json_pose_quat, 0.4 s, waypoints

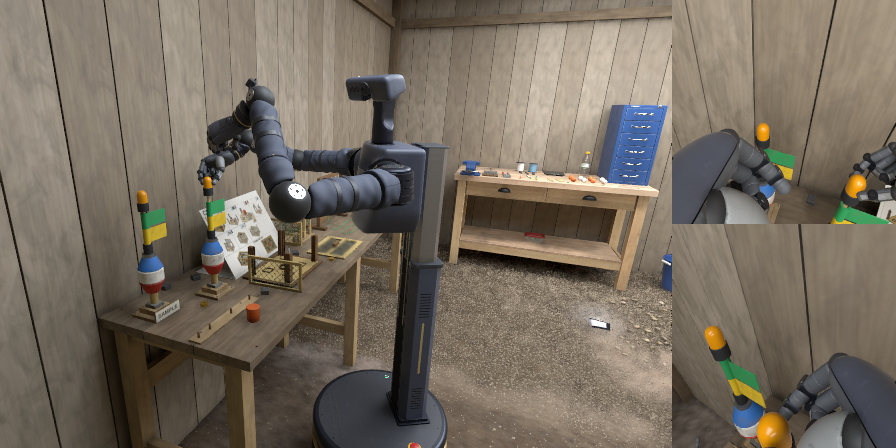R 618 -102 1169, 12 69 -71, 98 -17 0, 11, tips 15 29 124, 16 65 125, 6 45 63, -10 42 56, -22 42 51. L 539 54 1293, 6 -64 -77, -100 -9 0, 19, tips 15 -23 125, 15 -72 126, 6 -43 74, -10 -40 66, -22 -40 59. Base. Camera 376 1264 1428, -14 -95 -29, -99 14 2
{"right": {"position": [0.618, -0.102, 1.169], "rotation": [0.244, -0.710, -0.594, -0.288], "gripper": 0.011, "thumb": [0.015, 0.029, 0.124], "index": [0.016, 0.065, 0.125], "middle": [0.006, 0.045, 0.063], "ring": [-0.010, 0.042, 0.056], "little": [-0.022, 0.042, 0.051]}, "left": {"position": [0.539, 0.054, 1.293], "rotation": [0.232, 0.694, -0.633, 0.251], "gripper": 0.019, "thumb": [0.015, -0.023, 0.125], "index": [0.015, -0.072, 0.126], "middle": [0.006, -0.043, 0.074], "ring": [-0.010, -0.040, 0.066], "little": [-0.022, -0.040, 0.059]}, "base": [0.000, 0.000, 0.000]}

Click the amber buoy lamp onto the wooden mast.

{"right": {"position": [0.618, -0.101, 1.162], "rotation": [0.244, -0.712, -0.592, -0.289], "gripper": 0.000, "thumb": [0.019, 0.061, 0.110], "index": [0.021, 0.032, 0.110], "middle": [0.006, 0.044, 0.063], "little": [-0.021, 0.041, 0.052]}}
